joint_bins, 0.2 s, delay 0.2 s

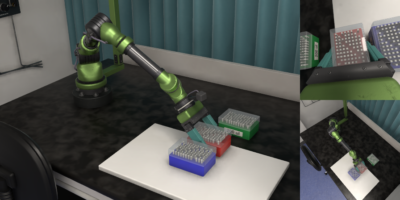R joints 36 53 37 87 -70 16 -147, 623 -96 53, 66 3 -75, 4 -100 0, 88. Camera 1152 -1085 729, -55 71 -43, 80 59 -4

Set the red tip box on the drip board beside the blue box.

128 128 128 128 128 128 128 255
